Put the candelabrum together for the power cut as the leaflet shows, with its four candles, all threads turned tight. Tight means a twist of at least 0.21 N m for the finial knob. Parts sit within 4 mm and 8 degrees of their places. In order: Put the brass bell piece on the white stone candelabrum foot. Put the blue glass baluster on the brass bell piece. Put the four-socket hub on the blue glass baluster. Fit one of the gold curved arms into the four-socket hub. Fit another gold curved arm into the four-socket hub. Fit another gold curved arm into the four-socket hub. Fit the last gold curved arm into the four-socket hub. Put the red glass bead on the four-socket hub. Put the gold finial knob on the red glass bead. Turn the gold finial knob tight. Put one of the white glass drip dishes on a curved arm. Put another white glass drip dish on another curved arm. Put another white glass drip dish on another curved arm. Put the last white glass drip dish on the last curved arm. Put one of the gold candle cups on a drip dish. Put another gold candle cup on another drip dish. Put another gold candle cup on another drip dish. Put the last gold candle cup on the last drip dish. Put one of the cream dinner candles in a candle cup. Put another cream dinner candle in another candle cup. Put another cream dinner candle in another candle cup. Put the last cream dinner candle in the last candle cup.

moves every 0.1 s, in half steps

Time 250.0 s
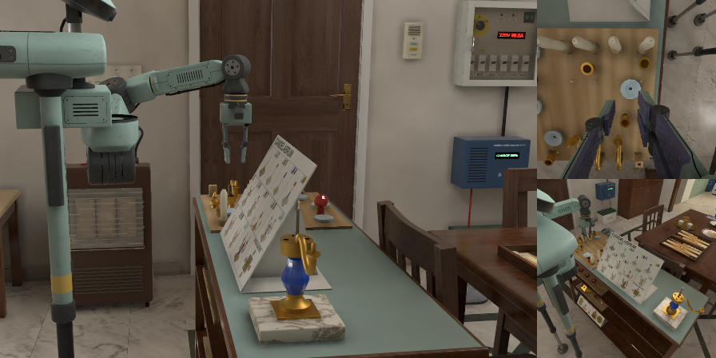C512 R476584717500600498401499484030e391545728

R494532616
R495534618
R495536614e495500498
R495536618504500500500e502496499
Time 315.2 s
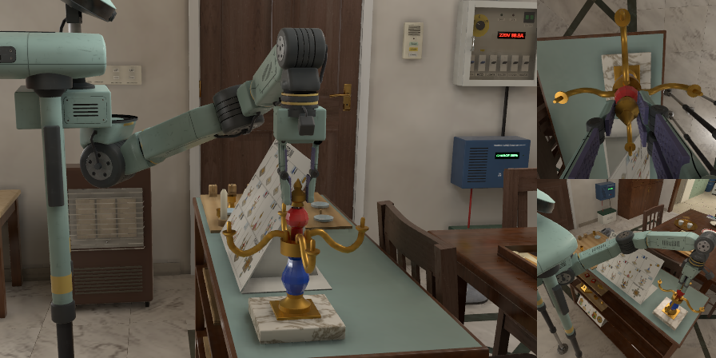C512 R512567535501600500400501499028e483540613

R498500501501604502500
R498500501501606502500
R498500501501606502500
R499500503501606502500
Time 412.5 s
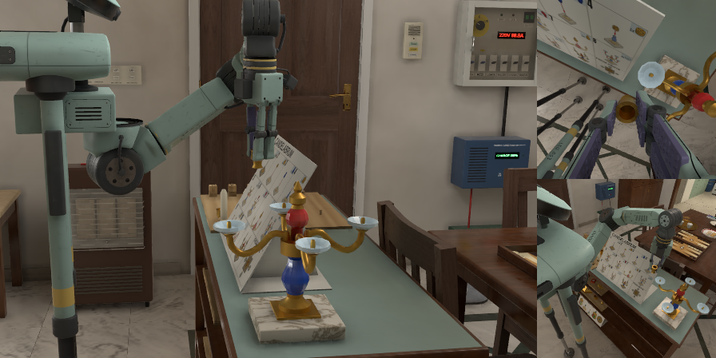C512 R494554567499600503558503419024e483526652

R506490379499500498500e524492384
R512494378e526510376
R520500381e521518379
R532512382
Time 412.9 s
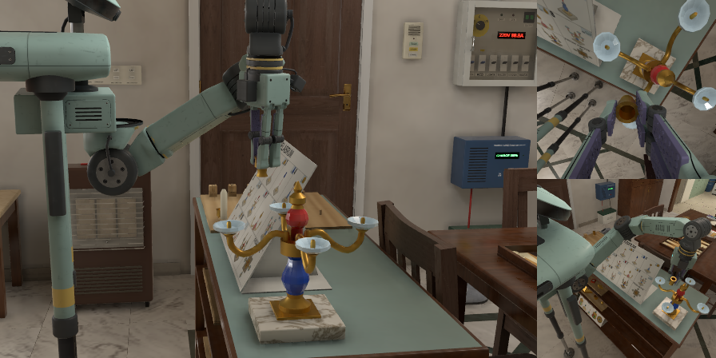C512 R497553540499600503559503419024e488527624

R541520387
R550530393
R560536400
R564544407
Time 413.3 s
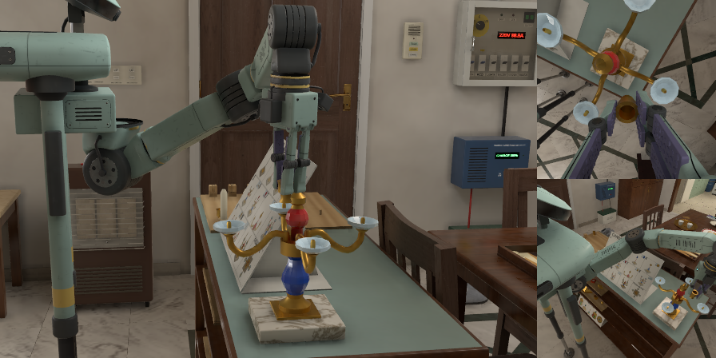C512 R508559517499600503559504419024e486531599

R560548417
R550544438
R535538463
R520522486
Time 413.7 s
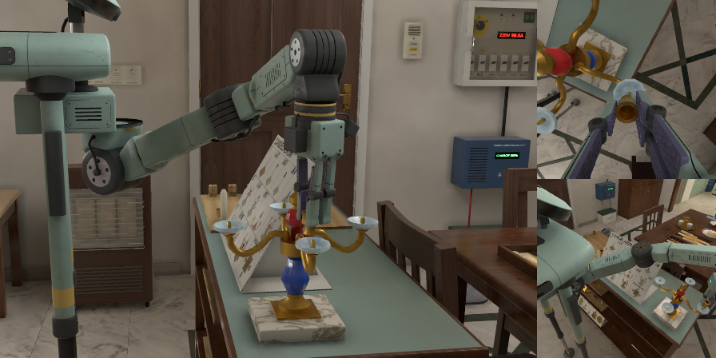C512 R516568505499600503559503419025e481538581

hold
hold
R503498501
hold
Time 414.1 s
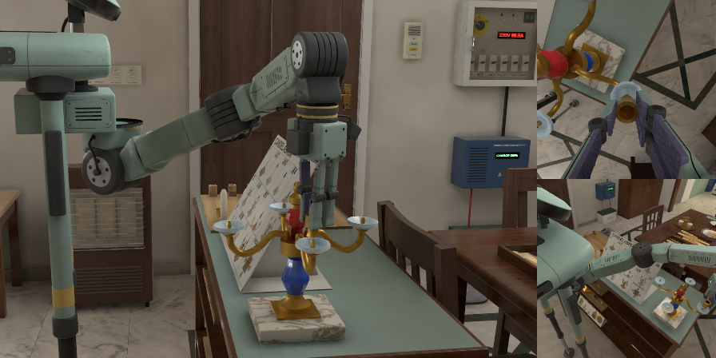C512 R517569505500600502559502419025e481538581

hold
hold
R500504500501500502500
R502508499
R502510499
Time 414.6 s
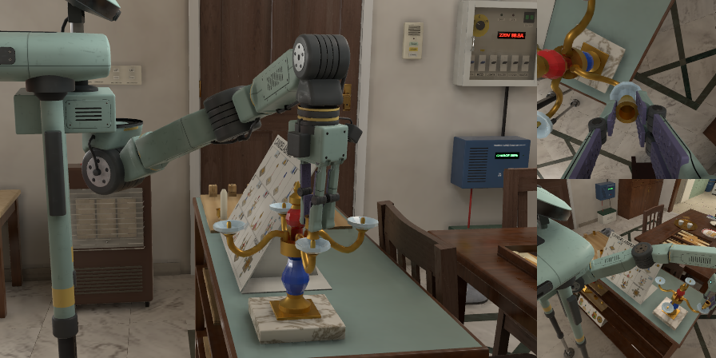C512 R517570505499600503558503419025e481539580

R501510502
R501508502
R500510500
R500510500
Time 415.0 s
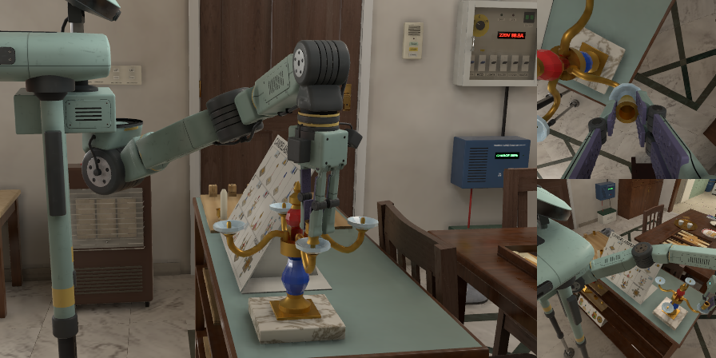C512 R517572505499600503558503419025e482539581

R500510500
R500510500
R500510500
hold
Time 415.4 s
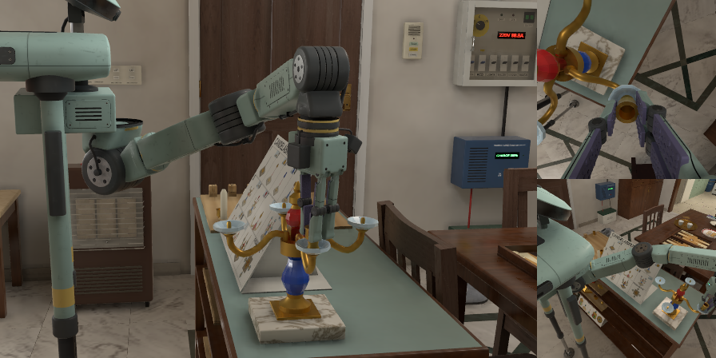C512 R517574505499600503559503419025e483540582

hold
R500502500500500500518
hold
hold
hold
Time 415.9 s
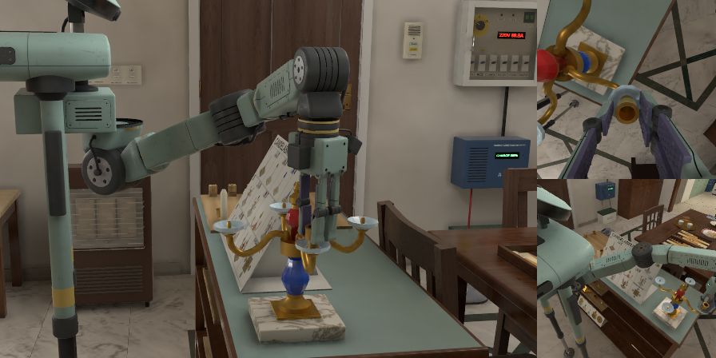C512 R517574505499600503559503419034e483540582

hold
hold
R500496500
R498478501
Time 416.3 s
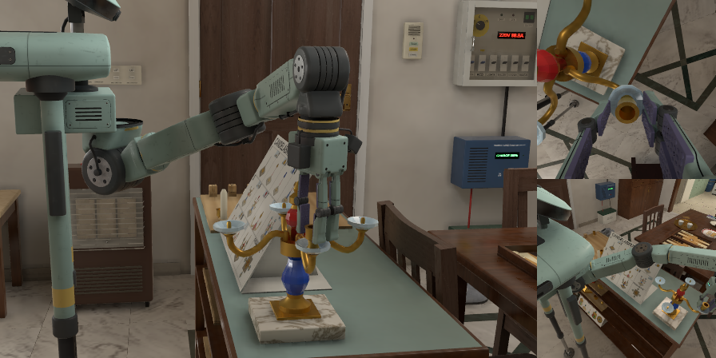C512 R517573505499600503558503419043e483540582

R498458505
R490448525500498500500
R480444550500496500500
R472442576500492500500
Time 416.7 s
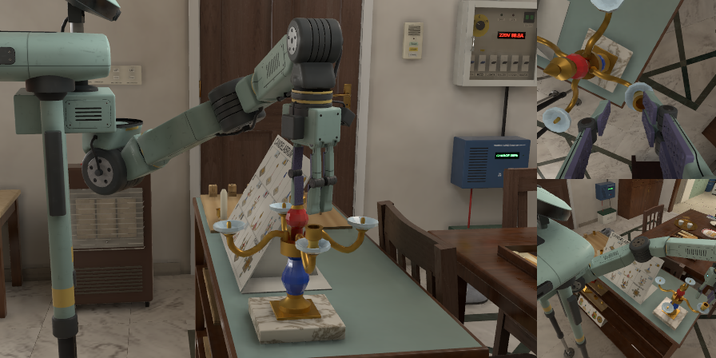C512 R514562512500600502560502420043e483535587

R468442594501488502500
R466452603501484502500
R468464607501482502500
R469474615501482502500
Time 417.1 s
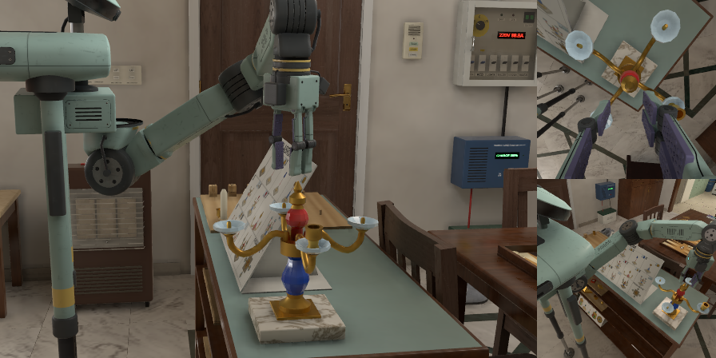C512 R507552535500600502569501428043e487526612

R472488616501480502500
R476502620501478502500e506510622
R482510618499478503500e505522615
R484516614500476504500e491518613
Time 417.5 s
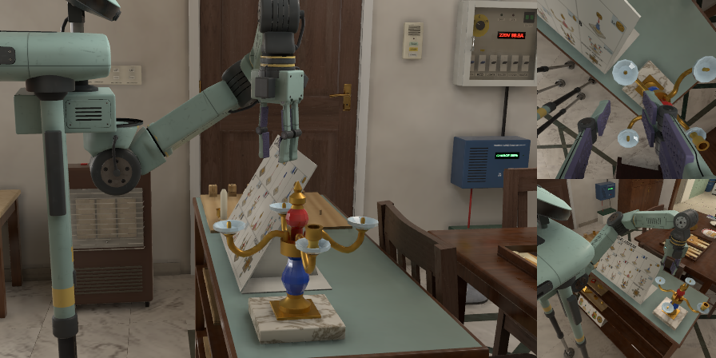C512 R502553561500600501580501440043e487527639

R482520618502474504500e477514613
R482520618501474502500
R483520620501472502500e449506614
R483518620501472502500
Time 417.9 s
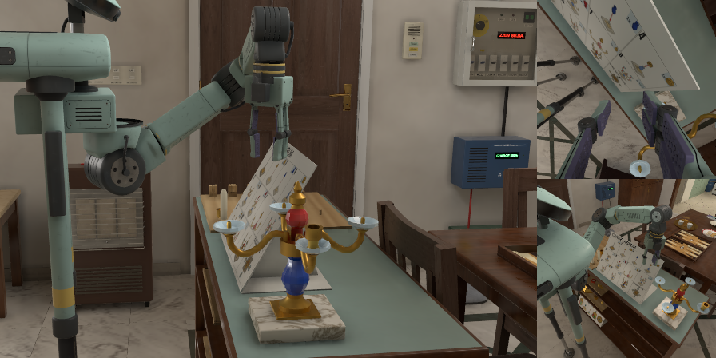C512 R498557587500600500591501458043e479529665

R481516616501472502500
R482514618501472502500e438526597
R482514618501472502500e430526590
R482514618501472502500e412516585
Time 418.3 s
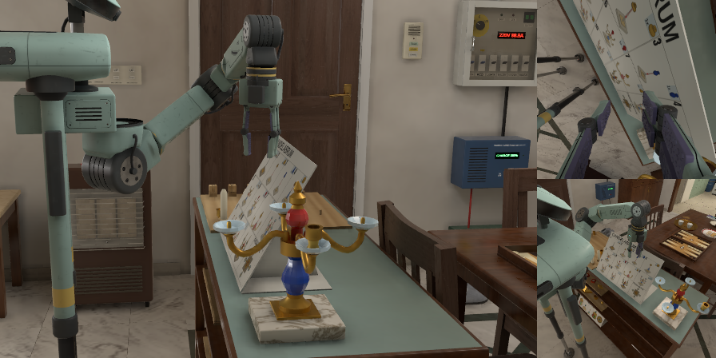C512 R494560612499600500597501478043e464534687

R481516616501472502500e390498576
R480518619501472502500e386504567
R478518615503474501500e381502553
R476520616502474499500e385512547
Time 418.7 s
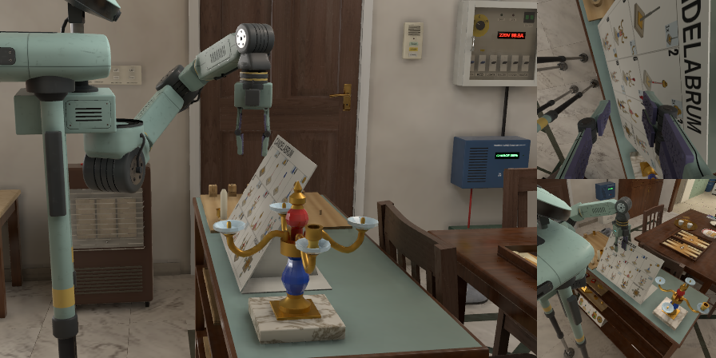C512 R490564638499600500600501498043e439535702

R473520613500474500500e386512535
R471524614500474500500e386514526
R466528612503476501500e392518519
R464530609503478501500e390510507
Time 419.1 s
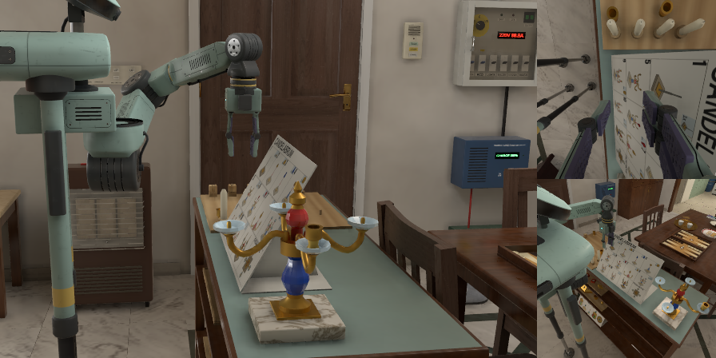C512 R483570663499600500599501517043e415539708

R463534607500480500500e399518502
R463540602500482500500e402514494
R464548600502484499500e411516490
R465558593503484501500e427532496
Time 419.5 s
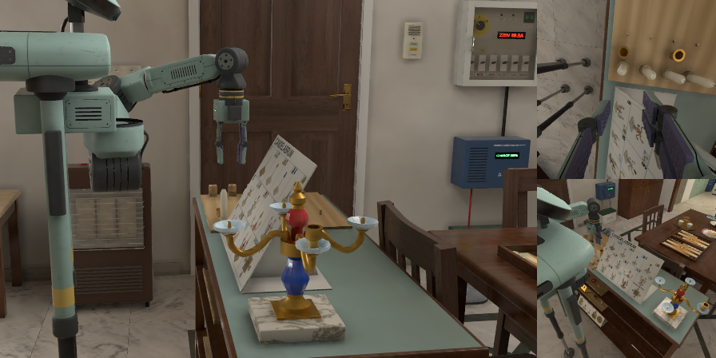C512 R474579685500600499595500531043e392543708

R467570583503486501500e432520489
R473584569502490499500e443518488
R478588551
R488578530502498499500
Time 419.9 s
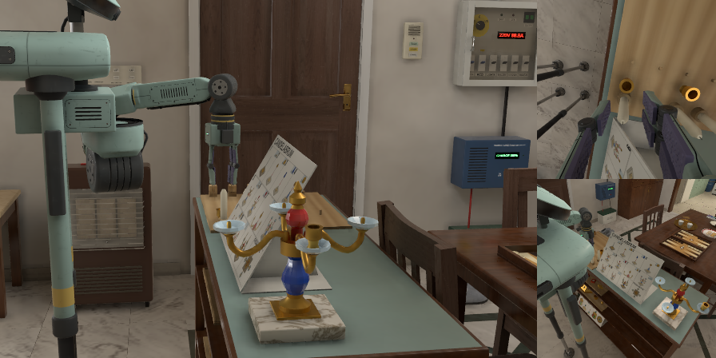C512 R468598699500600499593501537043e380550706

R495556512
R497526504
R500508500
hold
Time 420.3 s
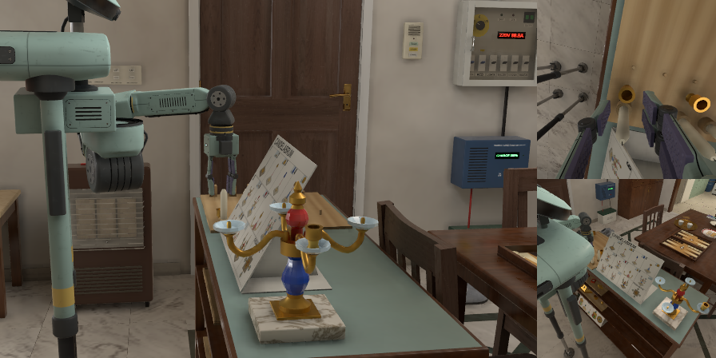C512 R468603700500600500593500537043e379553707

hold
R500520500
R500542500
R500556500
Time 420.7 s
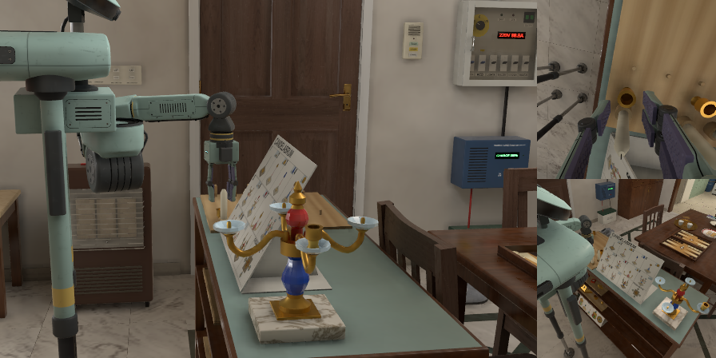C512 R468609700500600500593500537043e379556707

R500558500
R500546500
R500526500
R500512500
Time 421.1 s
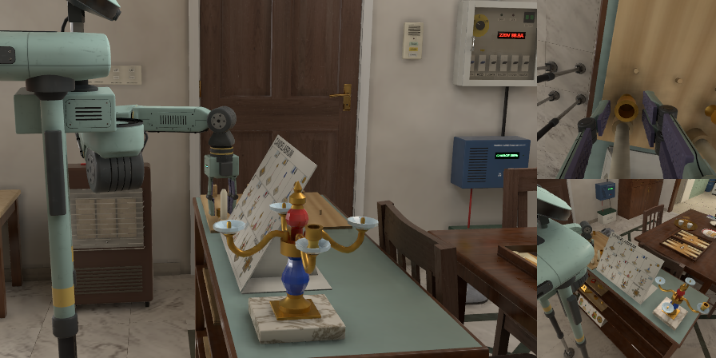C512 R468618700500600500593500537043e378560708

hold
hold
hold
R500500500500502500474
hold
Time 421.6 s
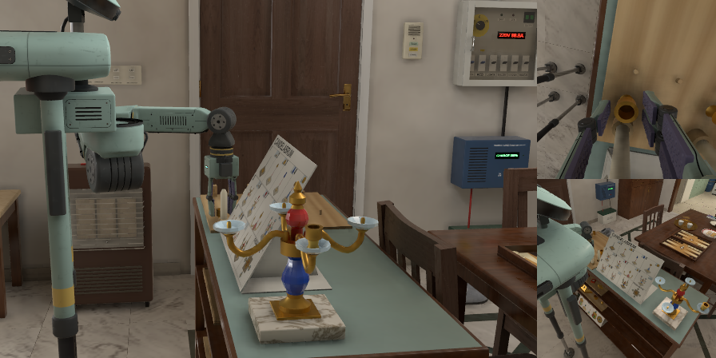C512 R468618700500600500593500536041e378560708

hold
hold
hold
hold
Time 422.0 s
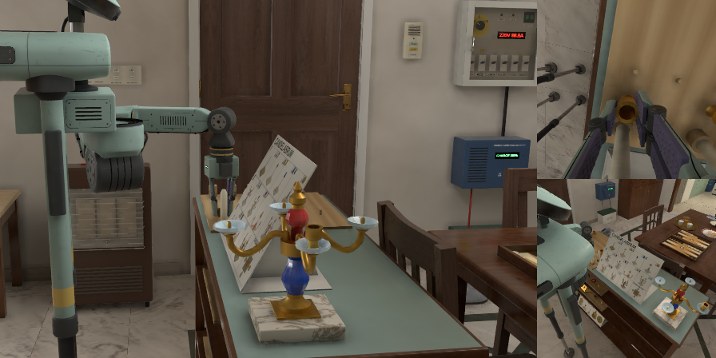C512 R468618700500600500593500536025e378560708

hold
hold
R500486500
R501464502
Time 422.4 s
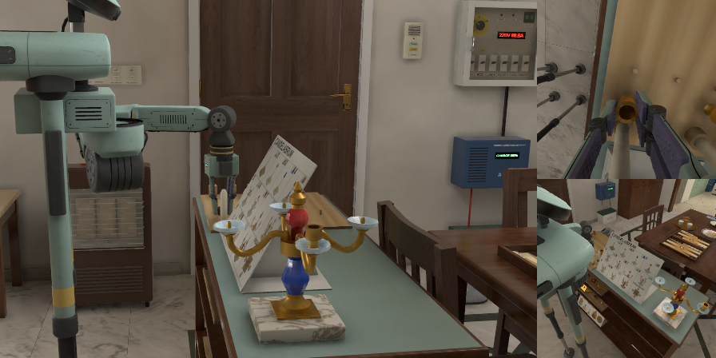C512 R468616700500600500593500536024e378560708

R508436507500500500490e508474498
R520410513500502500500e525464501
R529396506501506502500e538450501
R532394489501506502500e544444499
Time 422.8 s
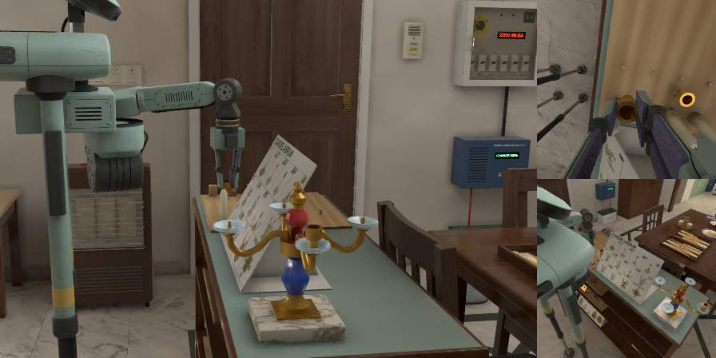C512 R473596701500600500594500534024e383551708

R530400461500508500500
R526412434500510500500
R521426416500510500500
R519440402498510501500e550468498
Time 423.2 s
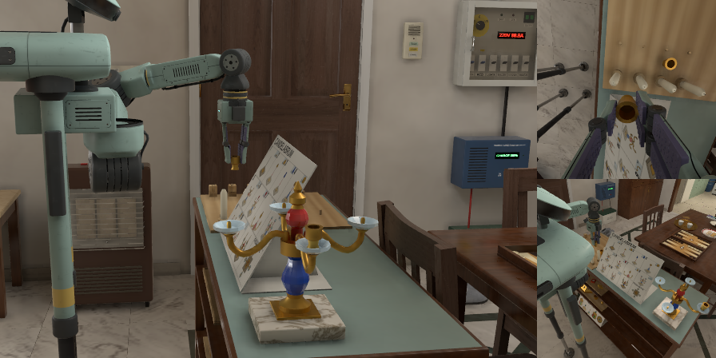C512 R478577686500600501596500527024e392539706

R520450395498510501500e563486507
R521456392498512501500e577490507
R524462388498514501500e585484501
R527466387498514501500e590476492
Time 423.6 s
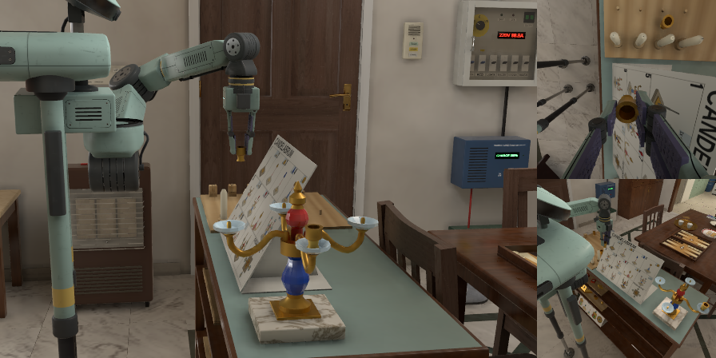C512 R483568662500600501598500518024e407536707

R532470387498514501500e588462480
R532476387498514501500e584454468
R533480389498514501500e589462463
R536480387497514499500e607480464
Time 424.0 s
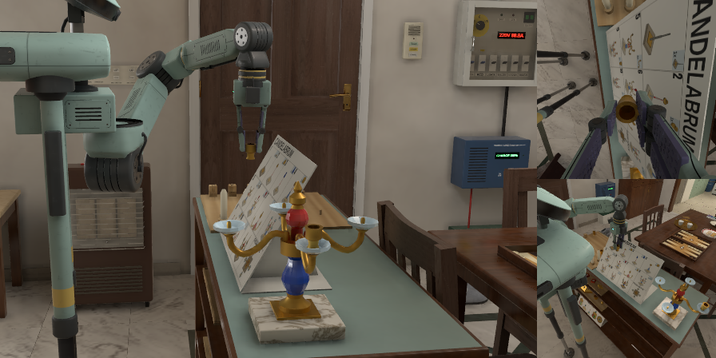C512 R490562637499600501600501507024e427526700

R536480387497514499500e611488459
R534480388498514501500e613494449
R534480388498514501500e608494439
R534480388497514499500e606498431
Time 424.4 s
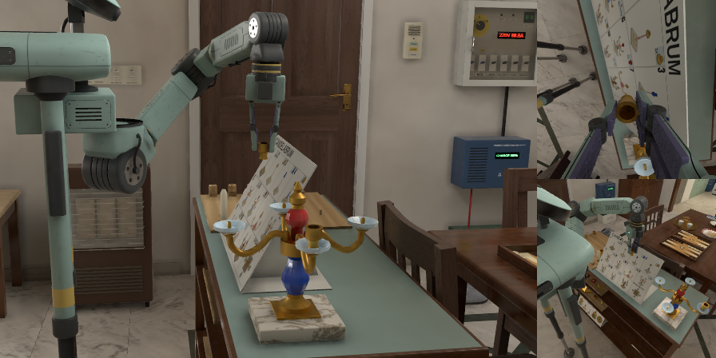C512 R498557613498600500600502496024e451524688

R533478386499514498500e592490420
R534478388499514498500e579486411
R536476387497514499500e576494405
R538478390497512499500e574502402
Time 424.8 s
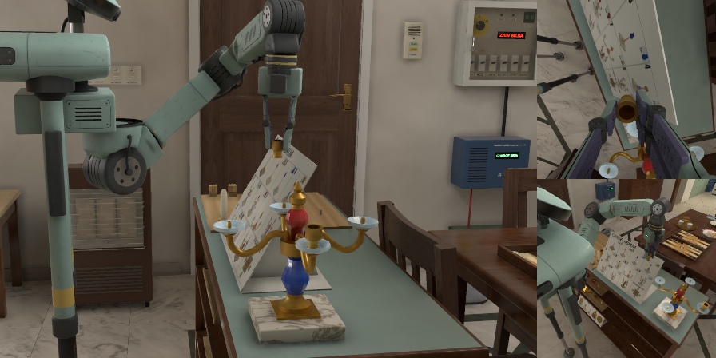C512 R505552588497600500599502486024e470522669

R544486390499512498500e567506396
R552496392499512498500e555506393
R561508397497510499500e546510393
R568520407497508499500e539518401
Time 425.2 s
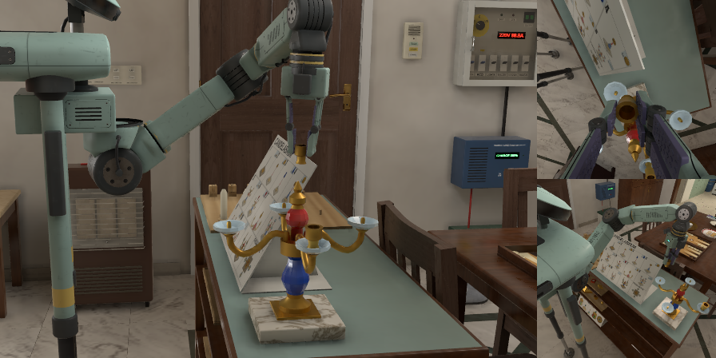C512 R516552565496600500597503478024e483523645

R574532415499508498500e535526403
R580540417499508498500
R580548421498506496500
R578550431498504496500
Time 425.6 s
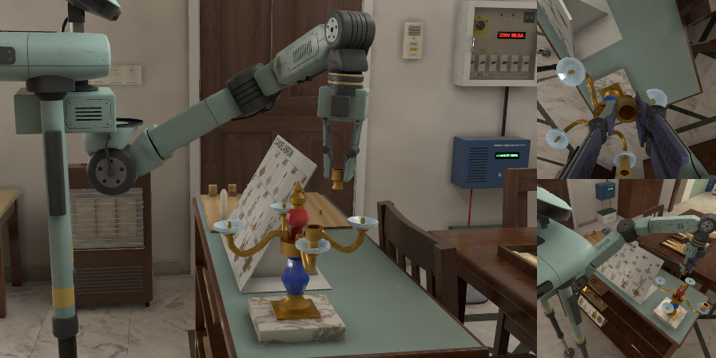C512 R533560547496600500596504473024e490530622

R567550445
R546546462
R528532480500500496500
hold
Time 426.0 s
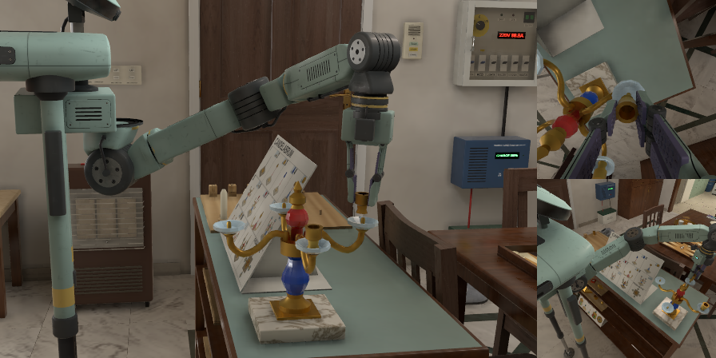C512 R541568540497600499596502472024e492536609

hold
hold
hold
R503504501
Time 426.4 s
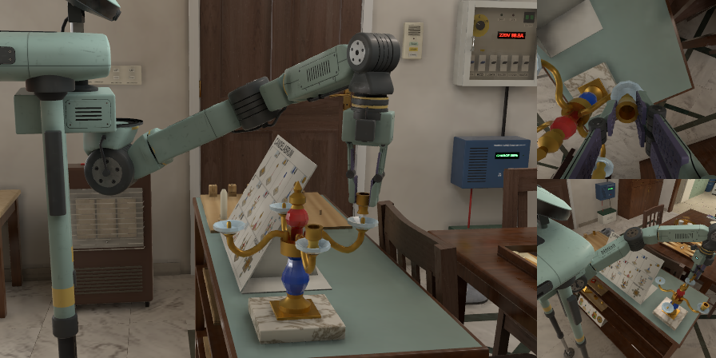C512 R541568540498600499596502472024e492536609

R503508501
R501510502
R500510500
R500510500
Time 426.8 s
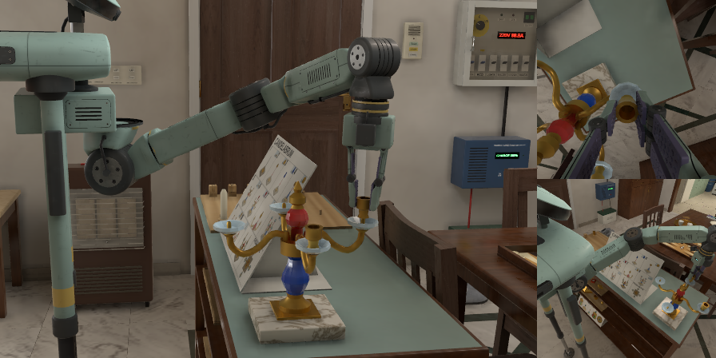C512 R542570540498600499596502472024e492537610

R500510500
R500510500
R500510500
R500510500
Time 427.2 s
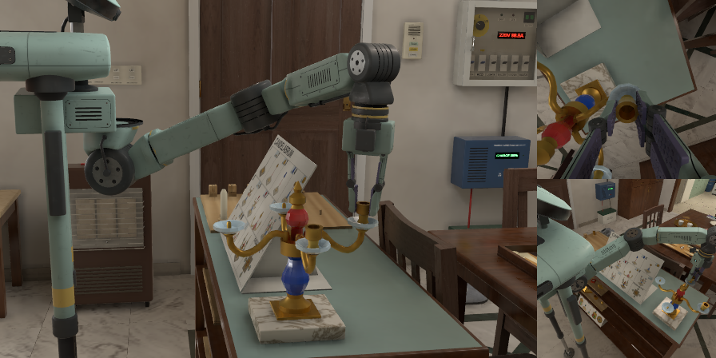C512 R542573540498600499596502472024e493538611

R500510500
hold
R500502500
hold
hold
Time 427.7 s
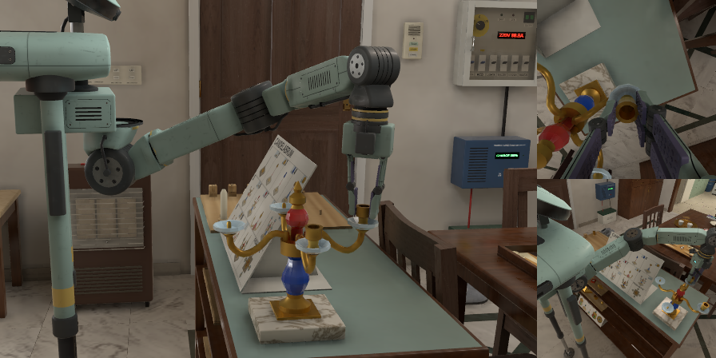C512 R542574540498600499596502472024e493538611

R500502500501500502519
hold
hold
hold
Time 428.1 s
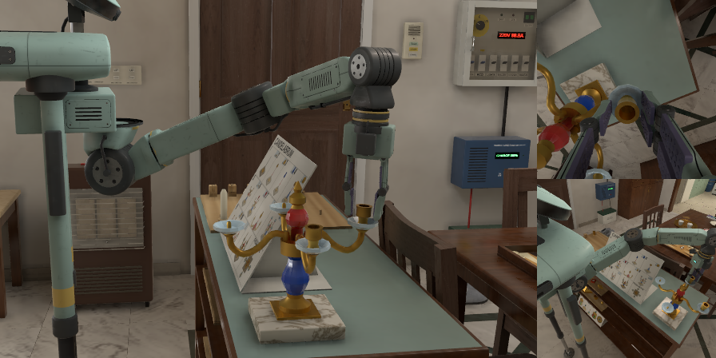C512 R542574540497600500596503472043e493538611

hold
hold
R498488501
R499468503
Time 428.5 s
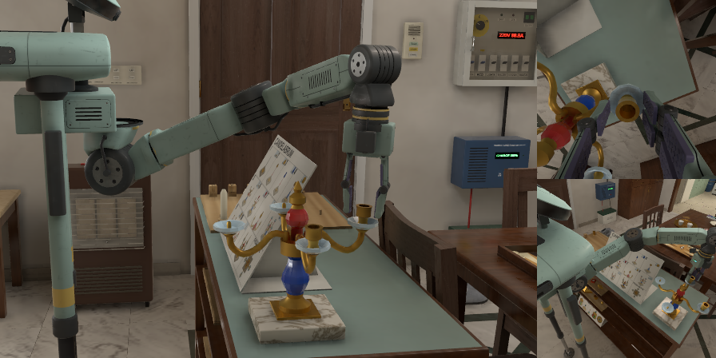C512 R542572540497600500596503472044e493538611

R486454511
R464450526
R445452547
R427450564
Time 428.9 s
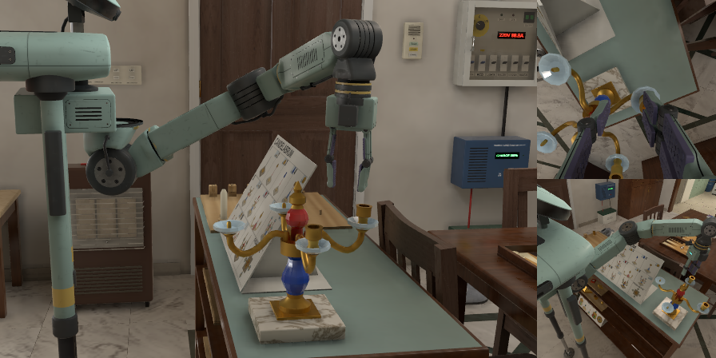C512 R533561548498600499596502472044e491532618

R417452576
R413456582
R419464586501498502500e469478602
R423472593e466486603
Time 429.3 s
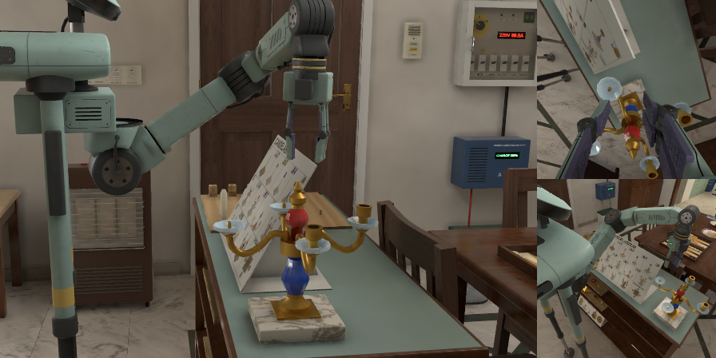C512 R514553566499600499596501473044e485524642

R431482600e460494606
R439492608e458504605
R450504613501498502500e456516606
R461512617e453526605
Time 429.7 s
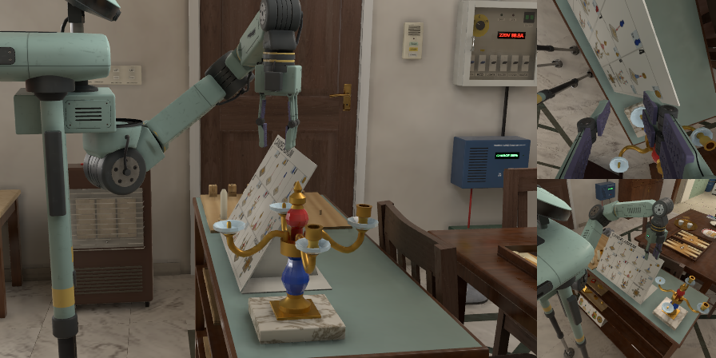C512 R502552589499600499596500474044e475525665

R466516621502498504500e451534600
R468516622502498504500e446540595
R470514621501498502500e433534590
R472512620e412520585
